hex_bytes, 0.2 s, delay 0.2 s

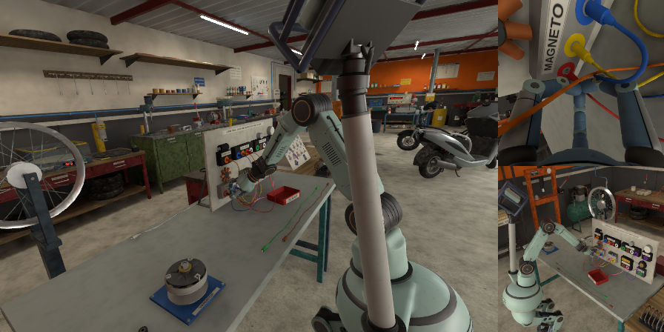R -109 454 1051, -69 67 27, 51 72 -48, 1, tips 0 -8 131, 8 2 134, -9 2 134. Base. Camera 1333, -1 28 96, 100 5 0

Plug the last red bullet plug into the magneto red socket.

8037CD82C800800800FFF8008107FD7DF7F67ED8207F47ED800800800
